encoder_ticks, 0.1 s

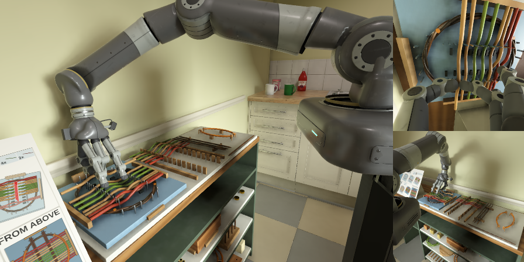R joints 16 68 29 59 -41 80 -173, 734 28 79, -16 18 -97, -91 36 21, 1, tips 0 -12 158, 30 95 176, 0 11 160, -30 95 176. Torso joints 841. Base. Camera 309 518 390, 20 -93 -31, -98 -20 -4
2225,2818,2377,2714,1583,2959,78,1,0,-12,158,30,95,176,0,11,160,-30,95,176,841,0,0,2048

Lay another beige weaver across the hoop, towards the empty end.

2235,2815,2388,2730,1581,2938,95,0,0,-8,155,30,95,176,0,3,155,-30,96,176,841,0,0,2048
